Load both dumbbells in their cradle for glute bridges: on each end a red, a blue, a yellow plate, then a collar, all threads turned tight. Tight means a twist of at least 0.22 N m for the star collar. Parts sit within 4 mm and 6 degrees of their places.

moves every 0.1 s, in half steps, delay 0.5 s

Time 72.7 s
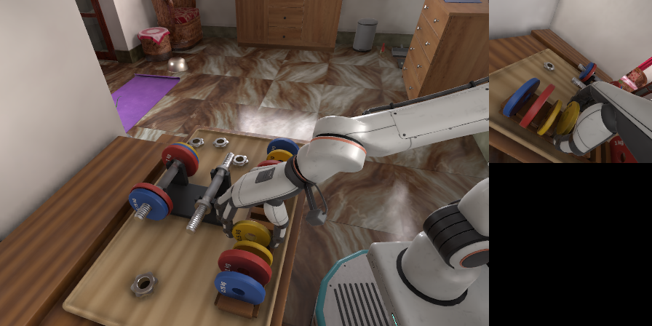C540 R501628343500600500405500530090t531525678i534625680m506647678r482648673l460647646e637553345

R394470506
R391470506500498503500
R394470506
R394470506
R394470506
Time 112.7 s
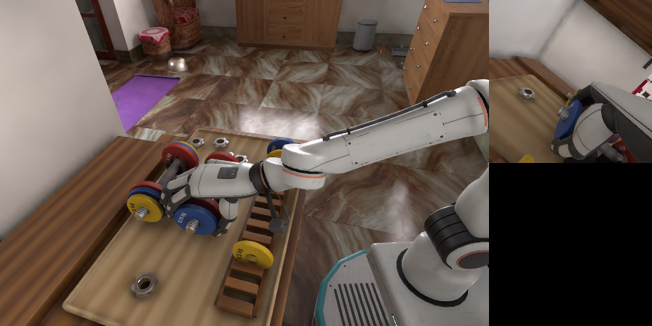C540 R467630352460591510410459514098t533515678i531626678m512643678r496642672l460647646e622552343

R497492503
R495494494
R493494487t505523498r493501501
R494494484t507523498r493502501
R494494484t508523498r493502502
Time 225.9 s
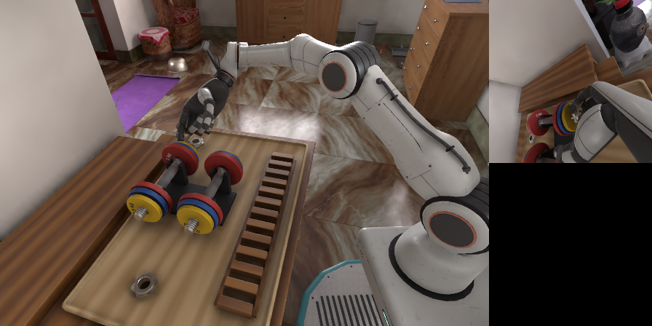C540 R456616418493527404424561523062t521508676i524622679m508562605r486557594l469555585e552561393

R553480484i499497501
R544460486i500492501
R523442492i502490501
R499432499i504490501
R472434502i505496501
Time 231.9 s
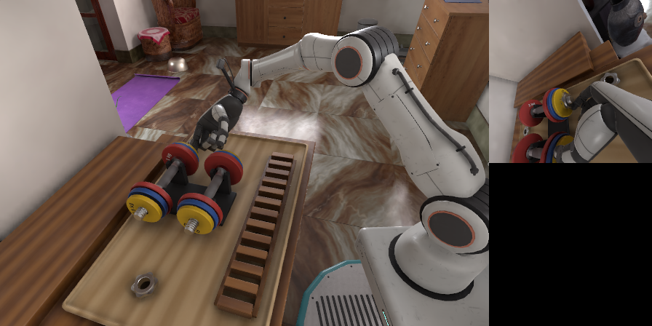C540 R468623411491527404425562524065t521508676i519627677m508562605r486557594l469555585e559550388

R501490499513500532500i499504500
R496492498512502530500
R494496500512502530500
R490498501513502532500
R487504501513502532500
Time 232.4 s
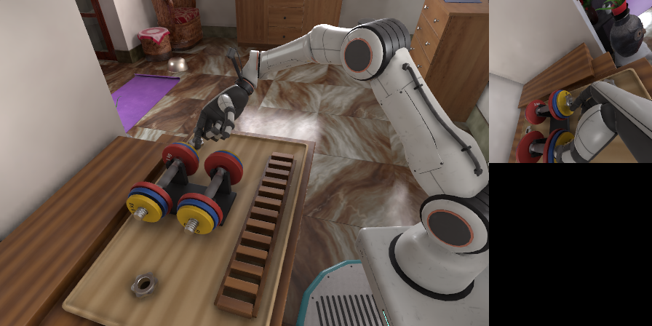C540 R470617415486533407415544528063t521508676i522621679m508562605r486557594l469555585e563546387

R484508501512502530500
R483512502512502530500
R481516504512502530500
R481520504512502530500
R477520505512502530500
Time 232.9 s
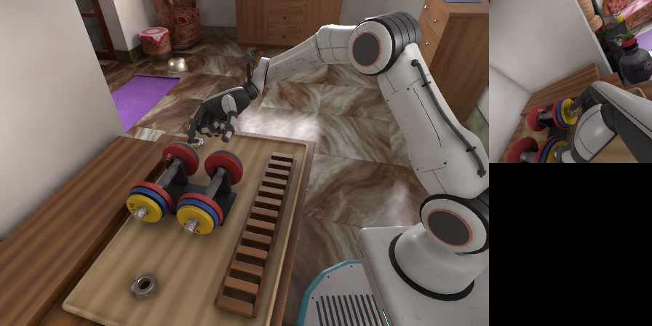C540 R467617416476538411407516532064t521508676i521624678m508562605r486557594l469555585e565545386

R472516505512502530500
R458522496513500532500
R451526488510500529500
R468516489505502517500
hold
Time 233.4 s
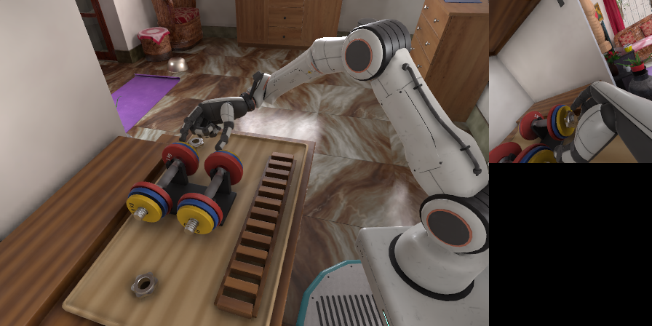C540 R461622418464540415407486533064t521508676i521624678m508562605r486557594l469555585e562550390

hold
hold
R501498499
hold
R500498497
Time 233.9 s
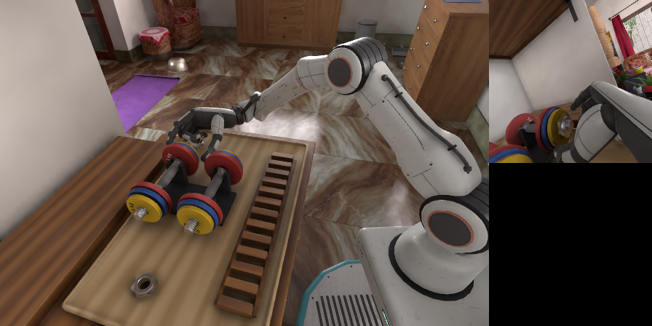C540 R451627417456538419412465531064t521508676i521624678m508562605r486557594l469555585e556557393

R500496497
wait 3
R503498497504500507500t500507501i500497500
R506500497506500516500t500513501i500491500
R507500496505500517500t500513500i500490499
R506500497504500516500t500510500i500490500
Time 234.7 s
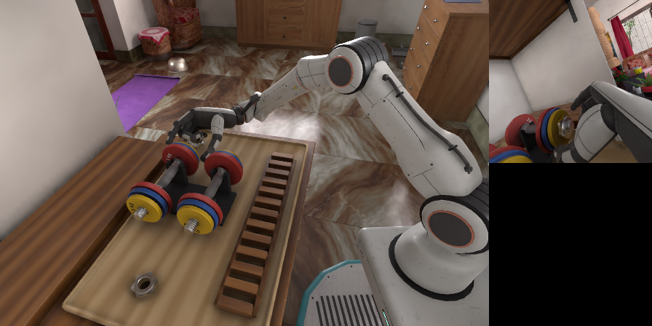C540 R451627417456538419412465531064t521508676i521624678m508562605r486557594l469555585e556557393

R503498497502500511500t500509500i500489500
Rt500509500i500488500
Rt501505499i501492499m501500499r500500499l501501499
Rt501510498i501489498m501500496r500500496l501501497
R501498499t501504499i501497499l501500496
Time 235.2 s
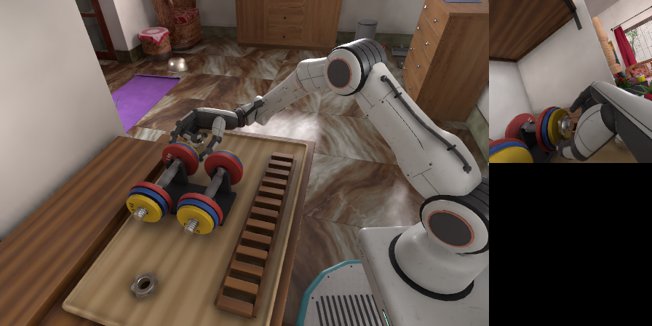C540 R452627417452536420416454530045t521521677i521614678m508562605r486557594l469555585e556559394

Rt500506500i500497500m500500496r500501496l500500497
Rt501506500i500497500l500501498
Rt501507499i500495500m500501497r500501497l500501498
R500498494t501510499i500493499m500501497l500501498
R499498493t501511499i500492499m500500496r499501497l500501497
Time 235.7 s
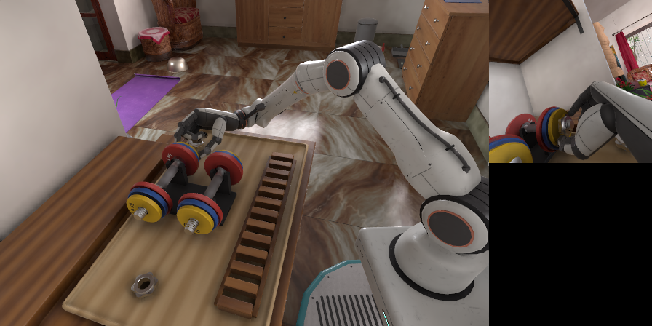C540 R452627417451535420417452530031t521529676i522601677m509561602r486557590l470556582e556560394

R499498490t502512498i501491498m500500496r499501496l500501497
Rt502508499i501495500m500500496l501501497
R497498491t502505499i500498500m500500496r500501496l501501497
Rt503503500i499500500m500501497
Rt503502500i499501500m500501500r500501500l500499500
Rt504501500m500500503r500500502l501499502
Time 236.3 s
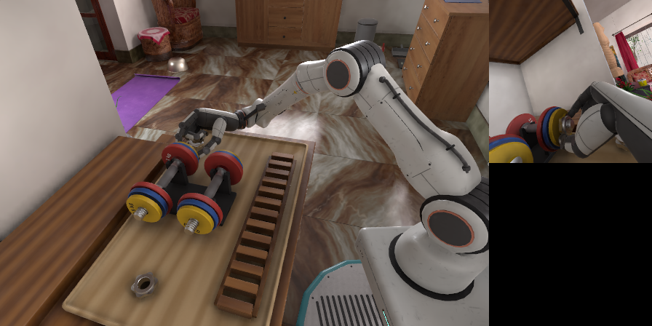C540 R452627416451535420417452530025t519533676i522597677m509562595r486559585l469558577e556559394

Rt503501500i500502500m500499505r500499504l501498504
Rt503500500m500499505r500499504l501499504
R499500493t503503500i500499500m500500505r500499504l500499504
Rt504513498i501489498m500500502r500500502l500500501
R497500491t504522496i502481496m500500499r500500499l500501499
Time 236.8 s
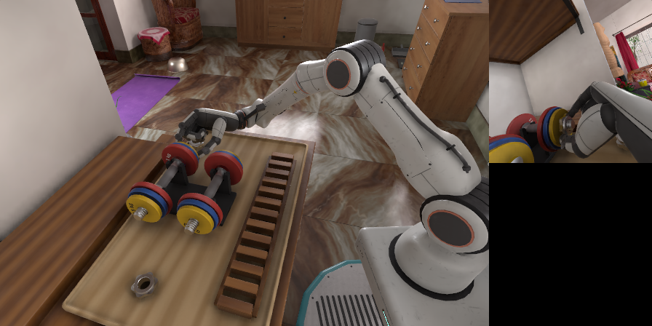C540 R452627416451535420417452530027t519532676i522598677m509563594r486559584l470558576e556559394

R497500491500500497500t504522495i502481495m500500496r500501497l501501497
R497498491499500496500t505522495i502480495m500500496r500501496l501501497
R499498493497500491500t506523495i503479495m500501496r500501497l501501497
R499500493495500486500i503478494r499501497
R496500493492500477500t507525494i503477494m500501498l500501498
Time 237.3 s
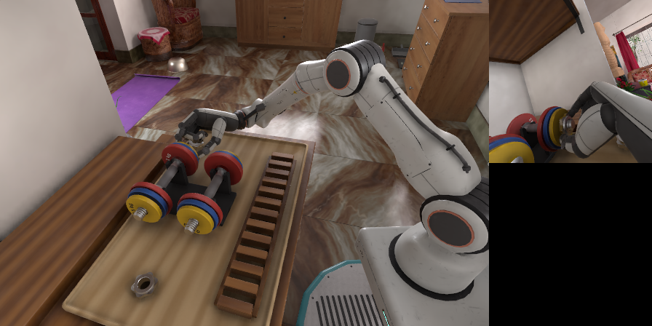C540 R452627416451536420417452529022t518535676i522595677m509562598r486558587l469557579e556559394

R496500493491500470500t507527493i502476493m500500498r499501498
R496500493491500464500t508528493i503475493
R496502493490500463500t508529492i503474492r500501498l500500499
R495502494490500463500t508530492i503473492m500501499
R495502494491500464500t508531491i503472491l500500499
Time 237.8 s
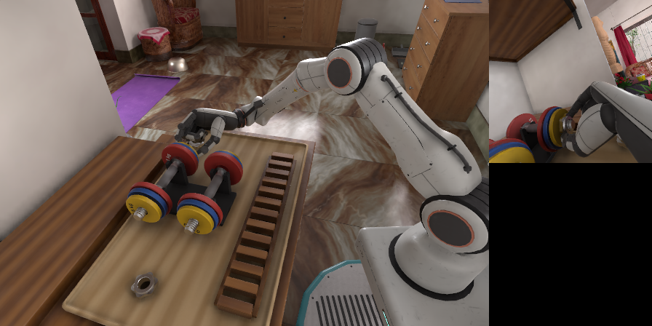C540 R452627416455537419413461531022t517536676i523594677m509563593r486560583l469558575e556557393

R496502493491500464500t508533491i503471491m500501498l501500499
R496502493490500463500t507534490i504470490r500501499
R496502493490500463500
R495504494490500463500
R497504494491500464500
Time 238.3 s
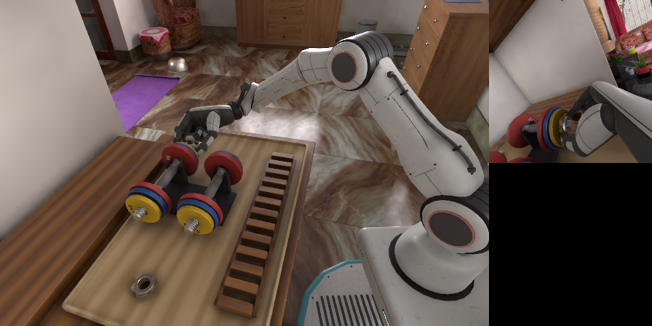C540 R451627416467541415406493533022t518536676i522594677m509564591r486560581l469559574e557554390

R497504494490500463500t510535490i504469490m500500499r500500499l500501499
R497506494490498463500
R497506494490498463500
R497506494490500463500
R497506494490500463500t508533490i505470490
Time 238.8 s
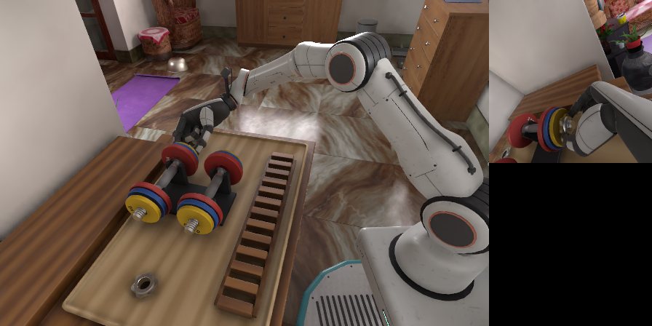C540 R451627416480541411409526532021t516536676i522594677m509564590r486561580l469559573e554554389

R497506494491500464500
R497506494491498467500t509531491i504472491
R499504493494498479500
hold
hold
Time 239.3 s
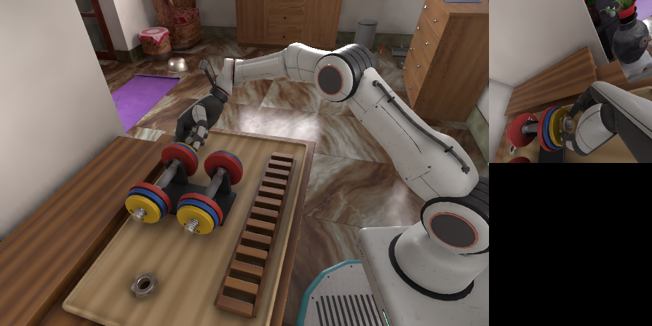C540 R451627416493536407422556528021t517537676i522594678m509564589r486561580l469560572e549562391

R500502494500500497500
Rt506524494i503479494
Rt502508499i501493499
R502502496t500499500i500501500
Rt500499500
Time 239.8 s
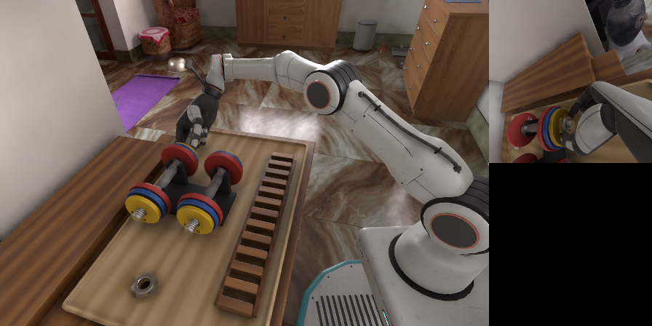C540 R451627416499533406432569525022t519536676i522594677m509564589r486561579l469560572e546569393

R502500496t500499500i500502500
Rt501498500i500503500
Rt501494500i499506500m500499503r500499502l500499502
Rt503488500i499514500m500499508r500496505l500500504
R501500499t504483500i499520500m500499508r500497509l501498505
Rt504484500i499513500m499500509r500499506l502497508
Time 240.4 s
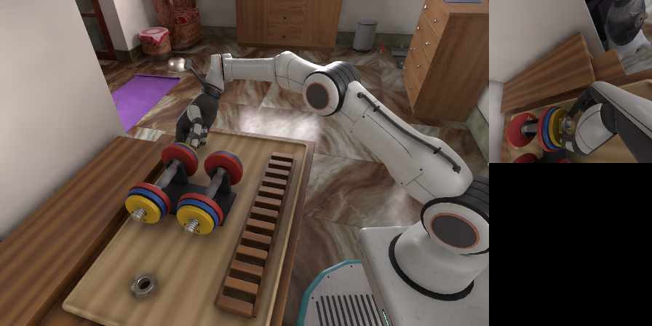C540 R451627416499533405432569525025t518534677i523596678m509564589r486561579l469560572e545570393

Rt502494500i500504500m499500508r500500504l501498505
Rt500502500m500499507r500500503l500500504
Rr500500503l500500503
Rt499503500m500499502r500500503
R504494502503500506500m500500501r500500503
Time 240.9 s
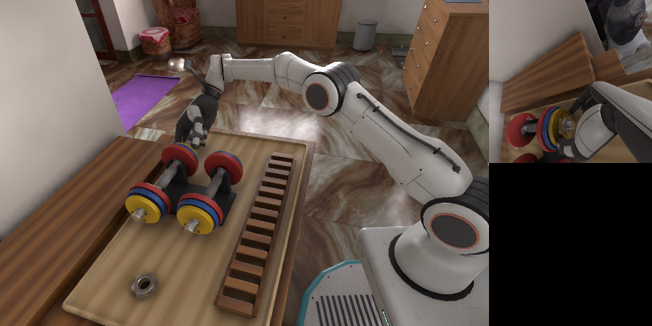C540 R451628416499533405432569525050t522517677i521615678m509563598r486557587l469557578e545570393

R505490506504500513500r500500503l501499501
R505490506506500521500
R507494502509500527500r500500501
R507496499510502532500
R506496497510502532500
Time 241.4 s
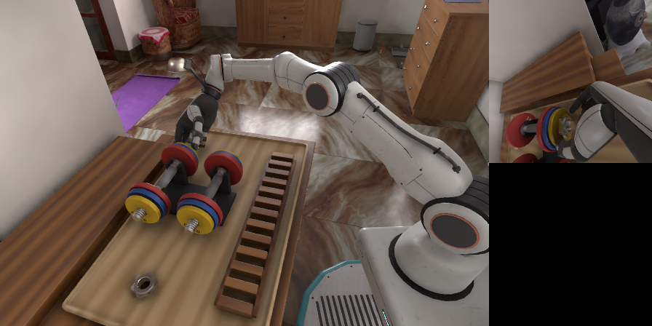C540 R451627417498534406430567525047t521519677i521614678m509562605r486557592l469556584e546569393

R506496497510502532500
R506496497510502532500
R506496497510500532500
R506496497510500532500
R506496497509500533500
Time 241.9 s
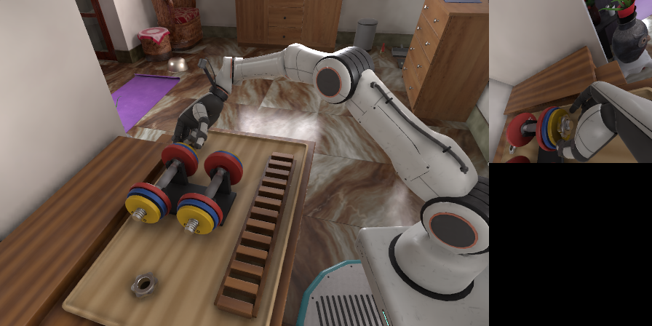C540 R451627417490539409417547529047t521519676i521613678m509562605r486557594l470556584e551560391

R506498497509502533500
R506498497510502532500
R506498497510500532500
R504498496507500531500
R504500496507500531500
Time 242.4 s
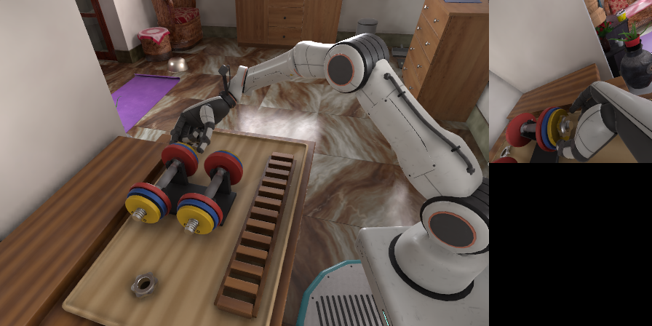C540 R452627417476543413406513532047t521519676i521613678m509562605r486557594l470556584e555554390

R506498497507500531500
R506498497509500530500
R504498499506500519500
R501498499
hold
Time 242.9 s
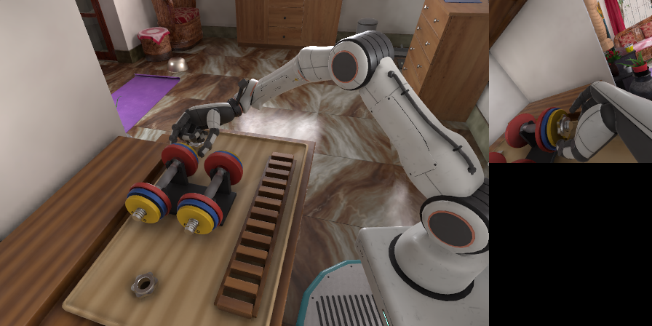C540 R452627417464542417407485533047t521519676i521613678m509562605r486557594l470556584e557554391

hold
R502498496t500503500i500497500
R503500494t500509500i500492500
R503500494t500503500i500497500
Rt501513499i501488499m500500497r500500497l500500498
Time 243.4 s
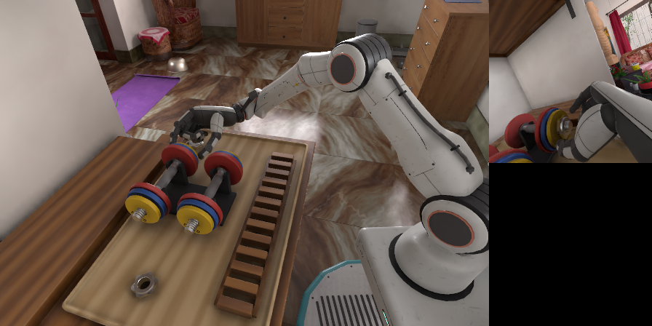C540 R452627417458540419410470532047t521519676i521613678m509562605r486557594l470556584e557556392

R503498494t500502500i500497500m500500501r499500500l500500501
R502498493t500503500i500496500m500500501r500500501l500500501
R500498492t500506499i500494499m500500501r500500501l500500501
R499498493t501518497i501482497m500500496r500500496l501500496
Rt502526494i503476494
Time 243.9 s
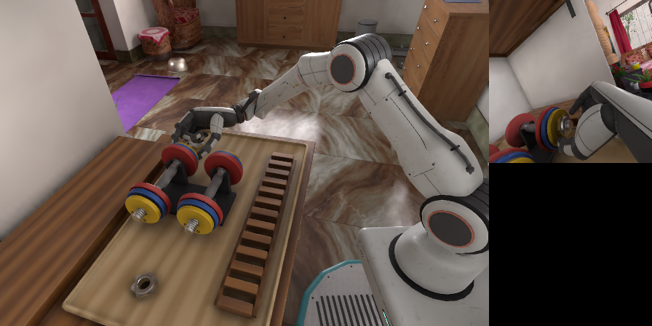C540 R452627417458540418410470532033t522529676i522604677m509562604r486557592l470556583e557555392

Rt501496501i499505501m500500502r500500501l500500501
Rt501493502i499508502m500500503r500500503l500500503
Rt502492502i499509502m500500503
Rt502494501i499505501r500500501
Rt502503500i500496500
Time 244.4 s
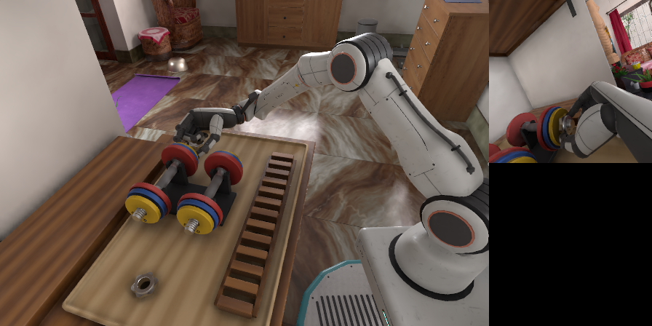C540 R452627416458540418410470532022t520536675i522596677m509562602r486557590l470556582e557555391

Rt501507500i500490500
R502498493i500492500
R500498494499500499500t501506500i500492500
R500498494497500497500t502507499i501491498
R499500493497500494500t504519495i503479494m500500496r500501497l500500497
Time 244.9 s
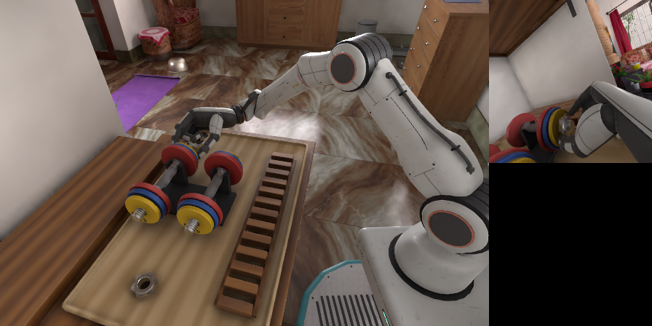C540 R452627416458540418410470532030t520530677i521602679m509561605r486557594l470556584e557555391

R497500494498500489500t505531491i505469490m500499495r500500496l501500496
R499500496495500480500r500500496l501501496
R499498496491502473500t505532490i504469489m500500495r500500496l501501496
R499498496490500468500t506533490i504467488m500500495r500500496l501501496
R497500497491500467500r500501496
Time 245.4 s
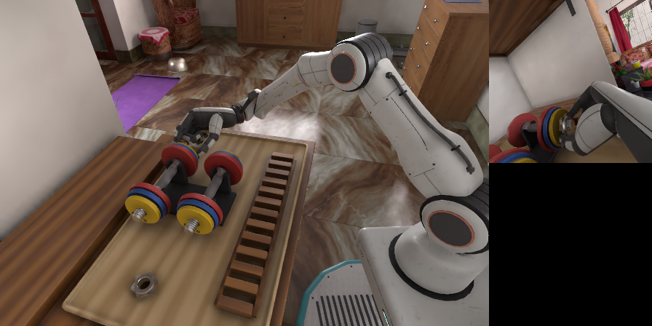C540 R452627416459540418409473532023t519535677i522596678m509562604r486557593l470556584e557555391

R497502497491500467500t508532490i504468489m500500496r500501496l500501497
R499502496491500467500t510532491i504470490m500500496r499501496l500501497
R499502496493500466500
R499502496491500464500t509530491i503471491m500501497r499501497l500501497
R499502496490500466500
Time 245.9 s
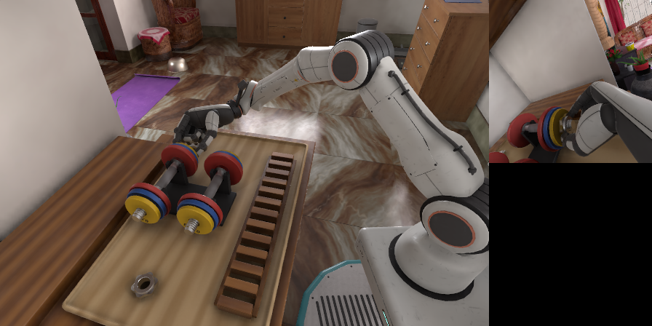C540 R451627416470542414406500533020t516537676i523594678m509561596r486558586l470557577e557553389

R499502496491500467500
R499504496491498467500t508527493i504473492m500502498r500502498l500501499
R499504496491500467500t509526493i504474492
R499504496495500480500
R500502494499500493500t508526493i504475492r500501499
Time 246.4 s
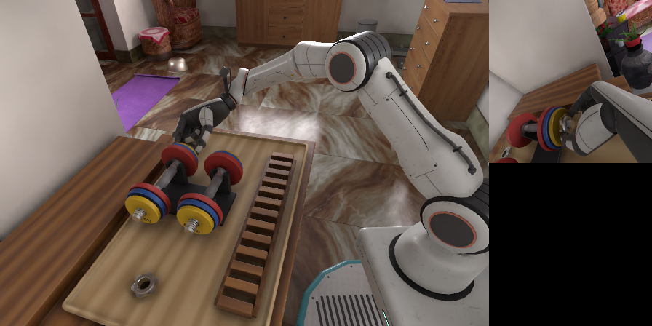C540 R451627416482541410410531532020t518537676i521595678m509562591r486559581l469559573e554554389

hold
hold
R502500496t505520495i502481495
Rt501507499i500493499
Rt499500500i500501500
